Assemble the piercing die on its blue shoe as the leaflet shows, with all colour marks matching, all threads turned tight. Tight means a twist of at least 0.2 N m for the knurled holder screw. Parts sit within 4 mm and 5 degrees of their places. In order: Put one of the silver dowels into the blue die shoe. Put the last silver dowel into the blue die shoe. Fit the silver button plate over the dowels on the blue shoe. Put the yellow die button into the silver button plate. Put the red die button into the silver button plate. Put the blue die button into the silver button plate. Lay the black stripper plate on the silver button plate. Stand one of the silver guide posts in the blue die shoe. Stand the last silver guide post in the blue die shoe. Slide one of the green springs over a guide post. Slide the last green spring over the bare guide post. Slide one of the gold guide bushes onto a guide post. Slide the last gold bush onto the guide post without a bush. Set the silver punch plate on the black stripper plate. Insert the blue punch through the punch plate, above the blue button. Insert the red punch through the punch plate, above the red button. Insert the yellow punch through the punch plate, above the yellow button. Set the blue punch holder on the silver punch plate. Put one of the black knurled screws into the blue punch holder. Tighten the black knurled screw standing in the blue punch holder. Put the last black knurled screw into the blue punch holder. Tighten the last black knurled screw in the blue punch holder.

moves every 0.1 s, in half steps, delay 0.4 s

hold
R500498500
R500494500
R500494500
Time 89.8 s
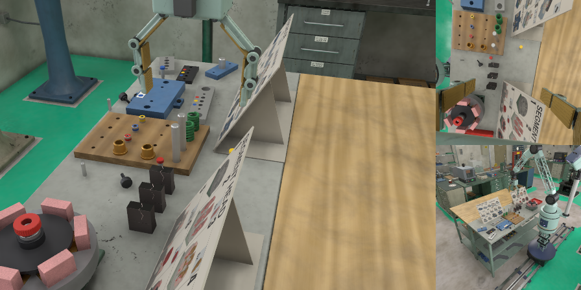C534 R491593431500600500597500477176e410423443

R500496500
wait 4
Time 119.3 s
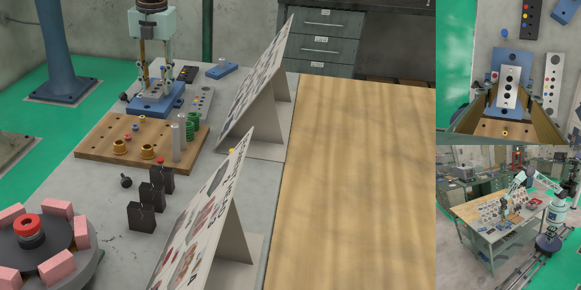C534 R455650557500600500598500478055e404476498

hold
R500504500
hold
hold
hold
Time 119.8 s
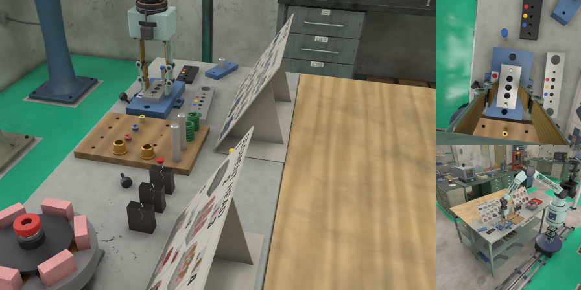C534 R455650556500600500598500478063e404476498

hold
R500474500
R499450494500500500468
R496442476
R494458454
R489478423
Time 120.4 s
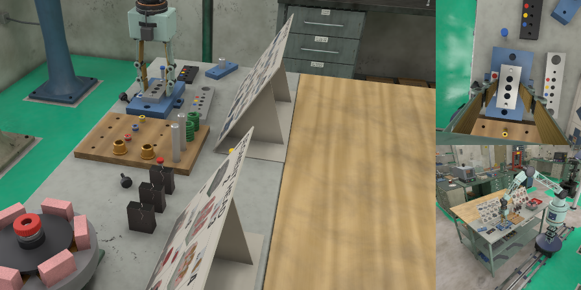C534 R455650556500600500598500478068e405477498

R485492399
R484504386
R483508388
R484510401
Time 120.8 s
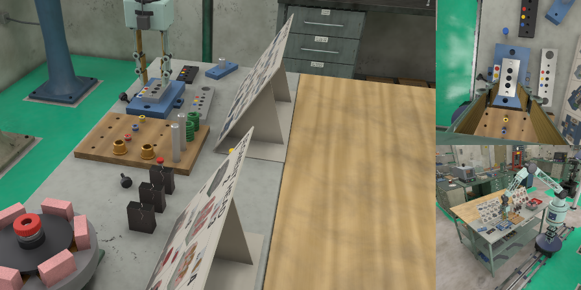C534 R454640550501600501598500478046e402468492

R488512417
R492516448
R497520475
R500516493
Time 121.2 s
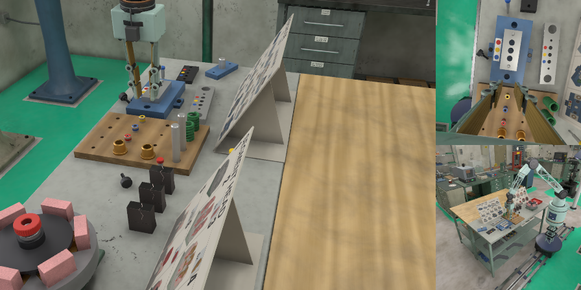C534 R450641524501600502598500478036e403457479

hold
hold
hold
R500518500
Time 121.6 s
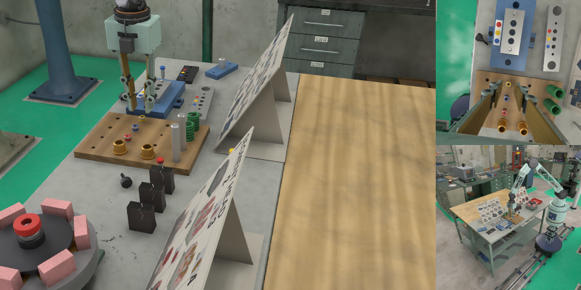C534 R449644517500600501598500478036e405457476

R498534499
R500538500
R500526500
R500512500
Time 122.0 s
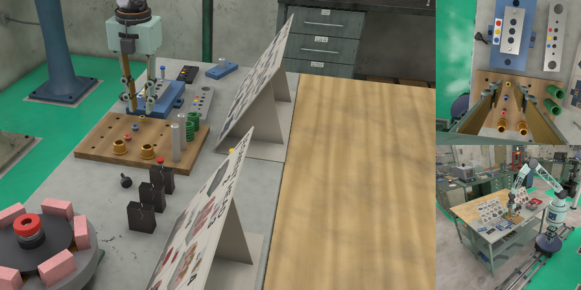C534 R449645517500600500598500478036e406458477

hold
hold
R500500500500502500464
R500500500
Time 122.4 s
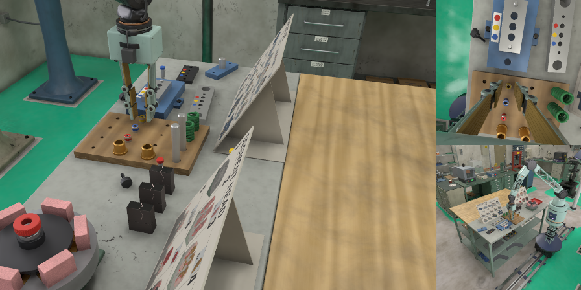C534 R449651517500600500598500478036e408462480

R500500500500500500500
hold
hold
hold
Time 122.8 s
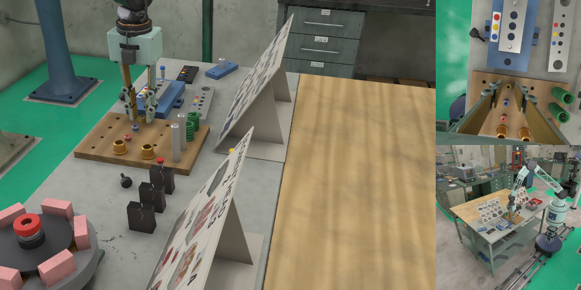C534 R449651517500600500597500477036e409462480

hold
hold
R500478500
R501458503
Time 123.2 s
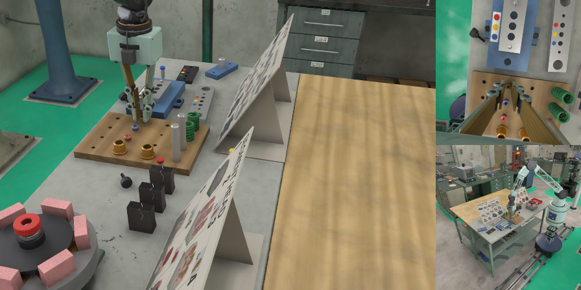C534 R449651517500600500597500477017e408462480

R502442513
R504446531
R509462557
R513478581
R515492597
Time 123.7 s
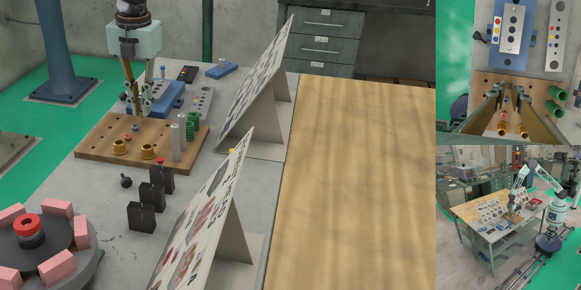C534 R449644518500600501597500477017e405457477

R515494601
R516496599
R516500595
R511510577
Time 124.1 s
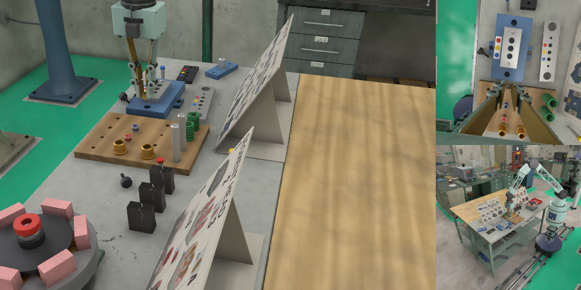C534 R451638530499600499597500477017e402458480

R507520556
R504524531
R502522513
R500514500
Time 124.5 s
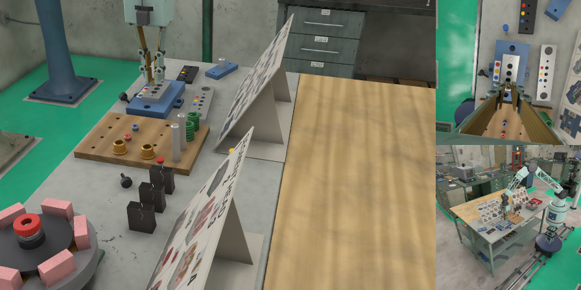C534 R454637551499600498597500477017e401466491

R501506498
hold
hold
R500508500
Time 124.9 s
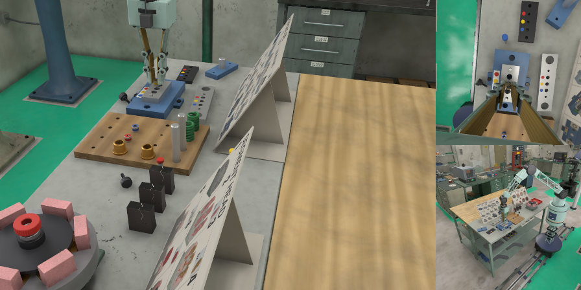C534 R455642557500600499597500477017e402472495

R500514500
R500518500
R498512499
R500506500
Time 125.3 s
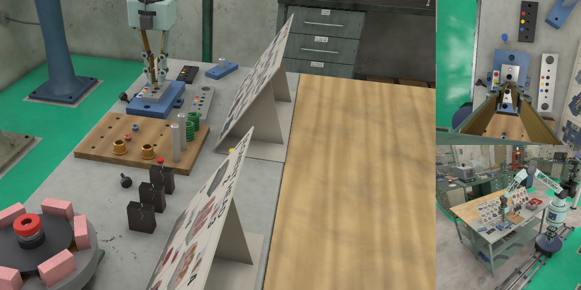C534 R455642556500600500597500477017e402472495

R500502500
hold
hold
R500504500
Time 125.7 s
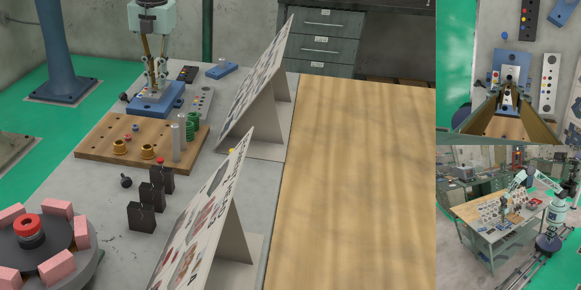C534 R455645556500600500597500477017e403474496

R500508500500500500510
R500508500500500500509
hold
hold
hold
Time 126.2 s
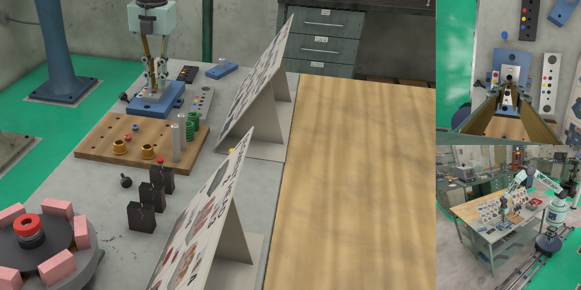C534 R455646556500600500597500477017e404474496

hold
R499482497
R497464486500500500510
R494460461
R489474434
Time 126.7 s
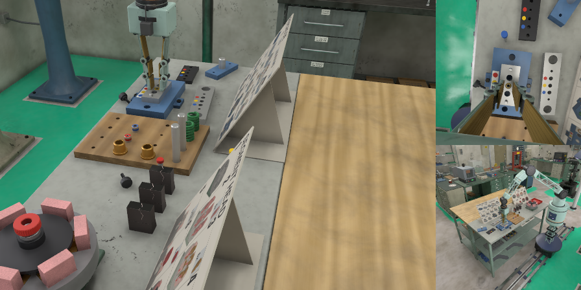C534 R455647556500600500597500477026e404474497

R484490412
R481496398
R481502394
R481506394
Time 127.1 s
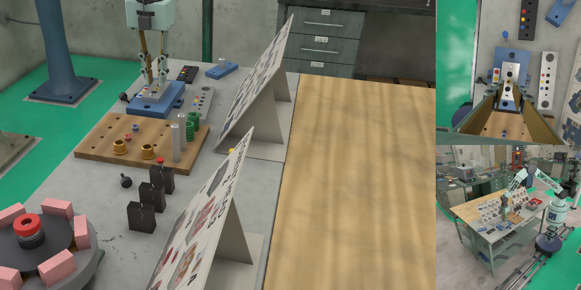C534 R454640551500600500597500477036e402466491

R481506394
R481508394
R481508394
R480510396
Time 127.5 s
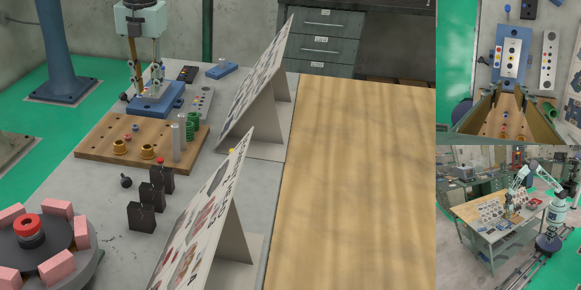C534 R451640533501600501597500477036e402459483

R483512407
R486512421
R490512444
R492508467
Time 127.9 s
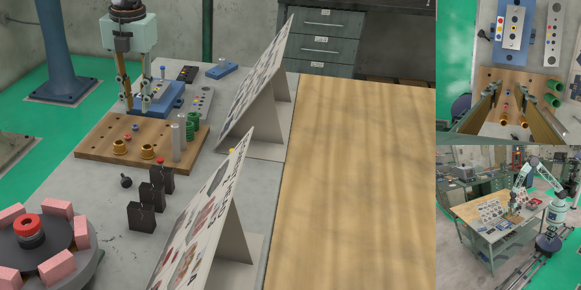C534 R447642510501600502597500477036e404453472

R497504486
hold
hold
hold
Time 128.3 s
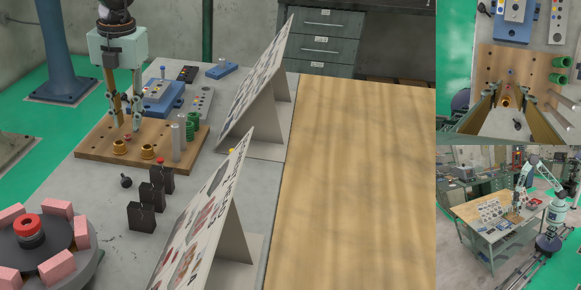C534 R443644493500600502597500477036e407450465

R500518500
R500534500
R502538501
R500526500
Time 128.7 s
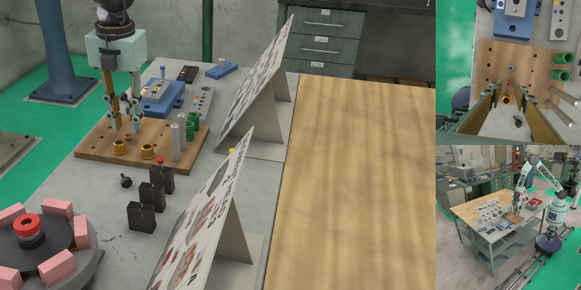C534 R443644491500600500597500477036e408450464

hold
R500504500
hold
R500500500500500500464
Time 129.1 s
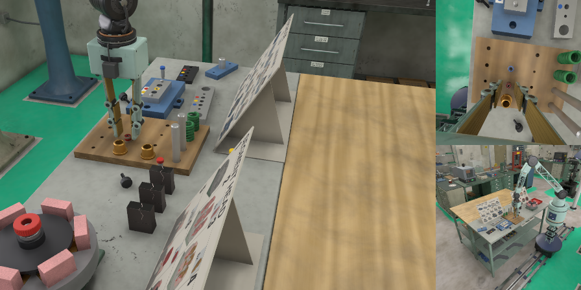C534 R443650492500600500597500477036e411455467

hold
hold
hold
hold
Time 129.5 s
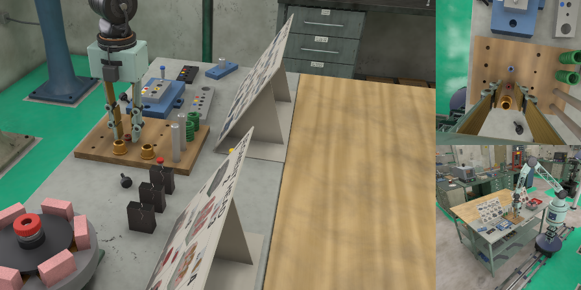C534 R443651492500600500597500477036e411456467

hold
hold
hold
R501476503
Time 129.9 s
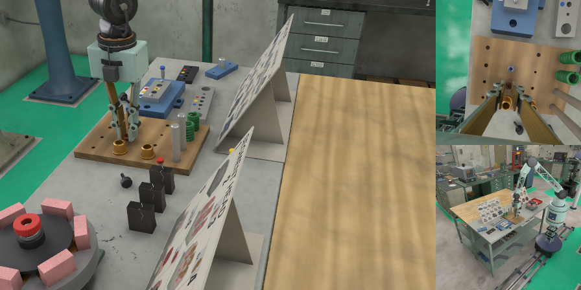C534 R443651492500600500597500477017e411456467

R502454508
R504446528
R511458554
R516472583
R519482602
R519490609
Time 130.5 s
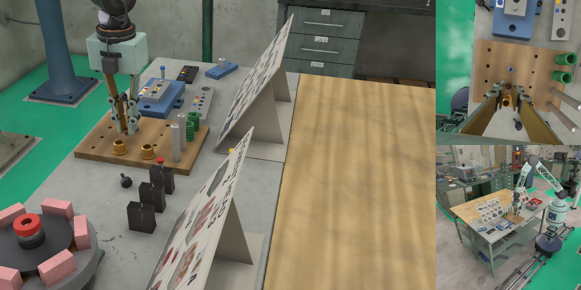C534 R443645493500600500597500477017e409452466

R519494609
R519492609
R519494609
R521496607
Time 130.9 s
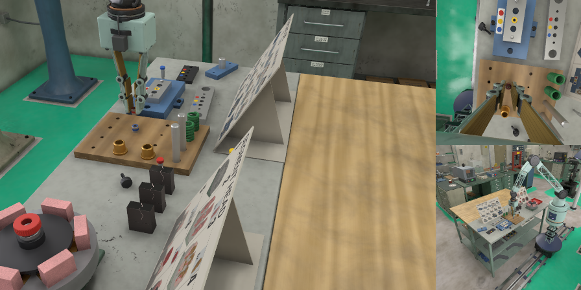C534 R447639514499600498597500477017e403453474

R521498607
R521500607
R520502604
R518508589
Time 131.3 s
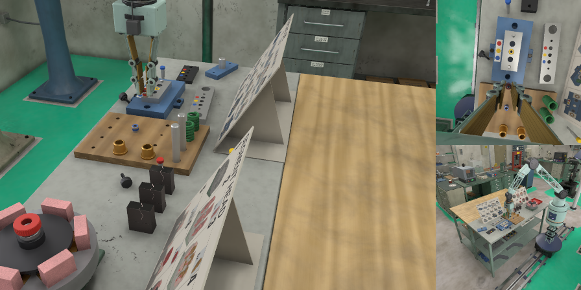C534 R451638533499600498597500477017e402459482

R513516567
R506524539
R502526515
R502516501
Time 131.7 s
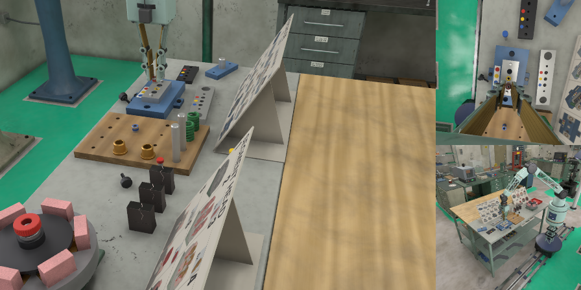C534 R455637556499600498597501477017e401468493

hold
R499500497
hold
hold
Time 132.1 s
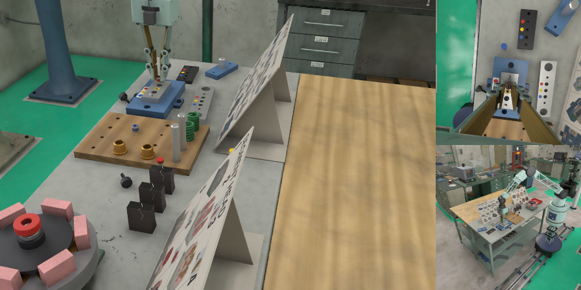C534 R457642563500600499597500477017e402475498

hold
R500508500
R500514500
R500516500
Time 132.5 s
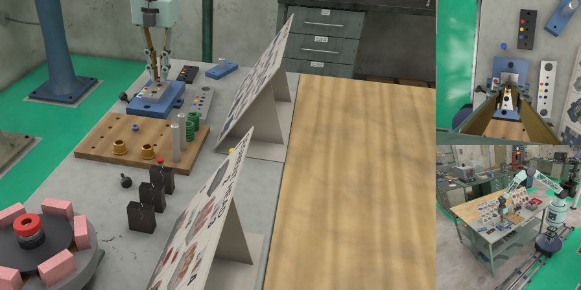C534 R457642563500600500597500477017e402475498

R500512500
hold
hold
hold
R500500500
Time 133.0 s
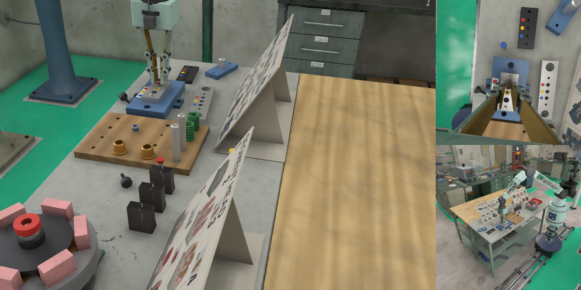C534 R456645563500600500597500477017e403477499

R500502500
R500506500
R500508500500500500510
R500506500500500500509
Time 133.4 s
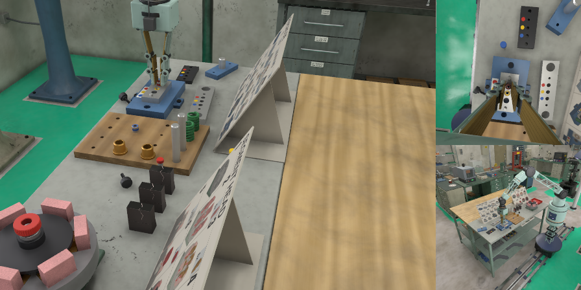C534 R457645563500600500597500477017e403477499

R500502500
hold
hold
hold
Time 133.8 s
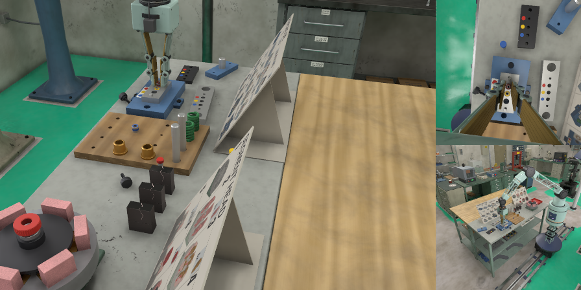C534 R457647563500600500597500477019e404478499

hold
R501480498
R499460494500500500510
R497454479
R493468458
R489486430
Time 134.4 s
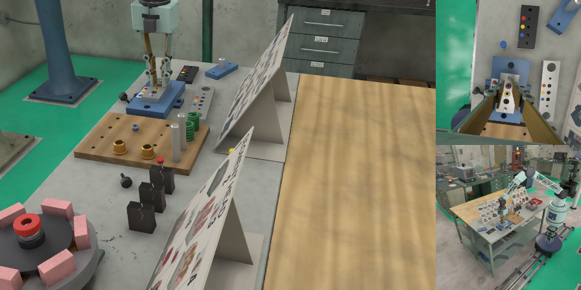C534 R457647563500600500597500477026e404478499

R482498408
R482506400
R482510397
R481510398
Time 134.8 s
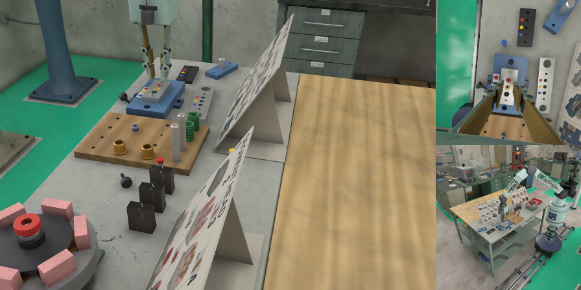C534 R456639556500600500597500477036e402468493

R482510400
R482510400
R484512401
R485514411
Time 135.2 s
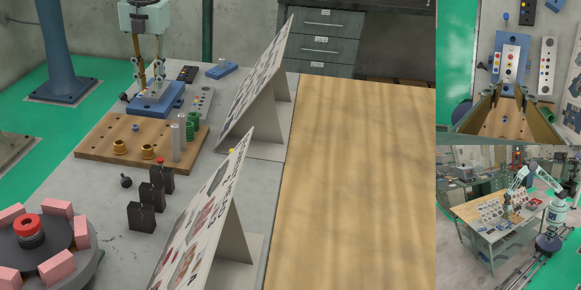C534 R452640538501600501597500477036e402461485

R487512426
R490510449
R493508470
R498506487
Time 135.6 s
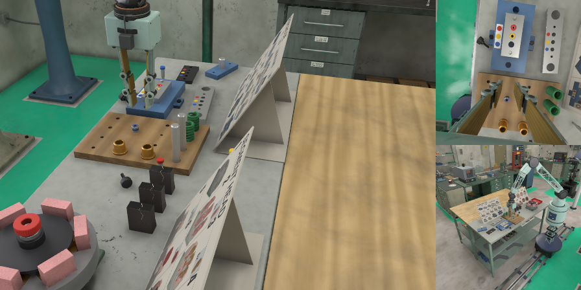C534 R448642514501600502597500477036e405454473

R499502497
hold
hold
R502518501
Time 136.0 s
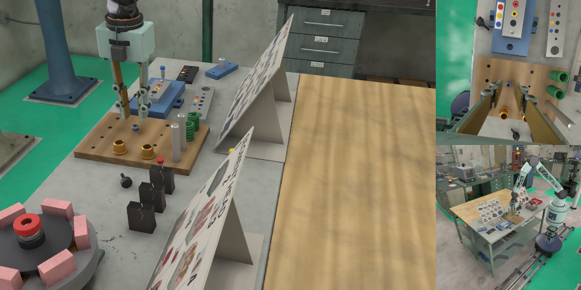C534 R446644504500600501597500477036e406453470

R502534501
R501538503
R498526499
R498512499
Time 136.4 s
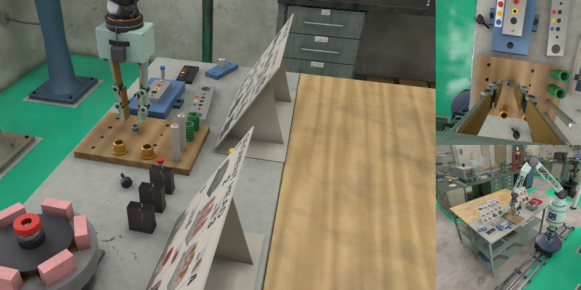C534 R446644504500600500597500477036e406454471

hold
hold
R500500500500500500464
R500500500
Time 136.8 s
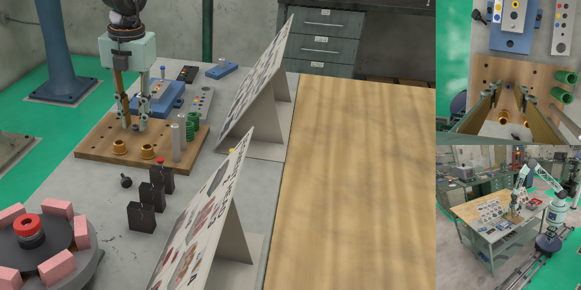C534 R446651504500600500597500477036e410458474

hold
hold
hold
hold
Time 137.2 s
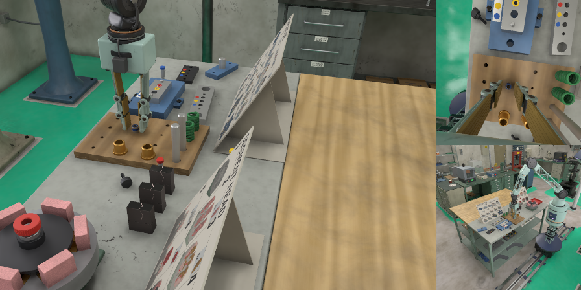C534 R446651504500600500597500477035e410459474

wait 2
R500476500
R501452503
R503440518
R508448540500500500500
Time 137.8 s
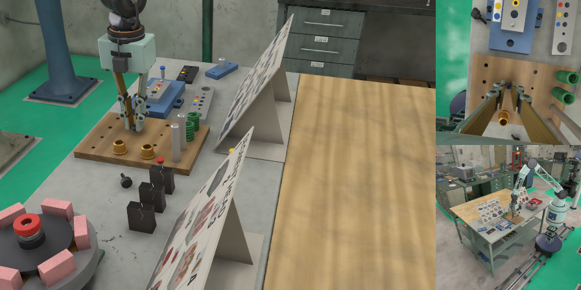C534 R446651504500600500597500477017e410459474

R512468571
R516482595
R519494609
R518496610
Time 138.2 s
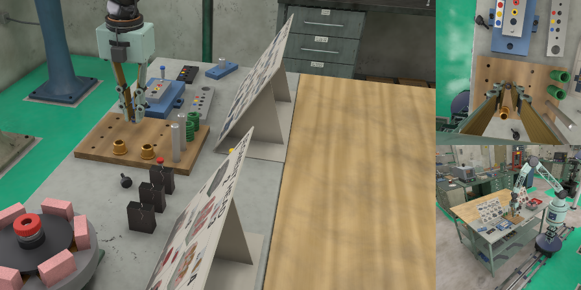C534 R446643506500600500597500477017e406453471

R518496610
R517498605
R515506589
R512516568
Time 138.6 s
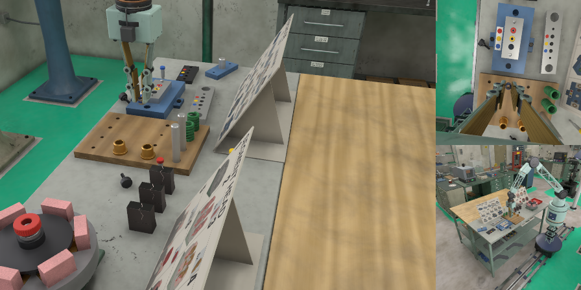C534 R449638523499600498597500477017e402456478

R508524540
R502524515
R501516503
hold
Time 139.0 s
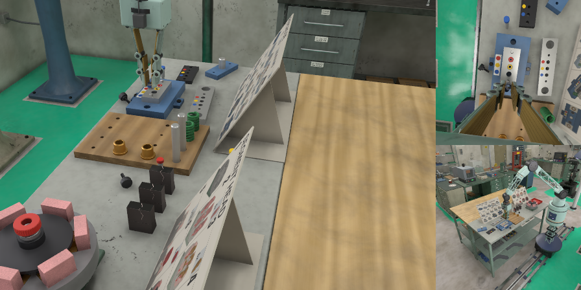C534 R453638545499600498597500477017e401464489

hold
hold
hold
R500508500
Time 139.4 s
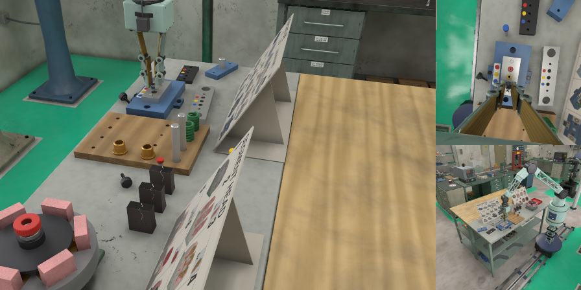C534 R454642551500600500597500477017e402469493

R500516500
R500518500
R500512500
R500508500
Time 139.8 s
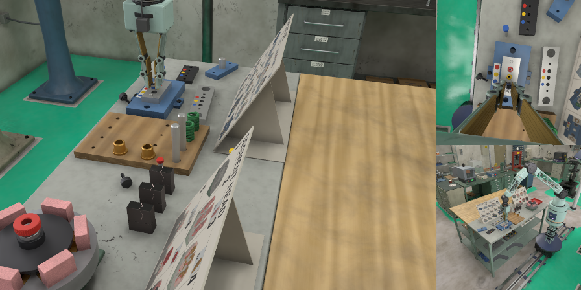C534 R454642550500600500597500477017e402469492

hold
hold
R498502499
R499498497
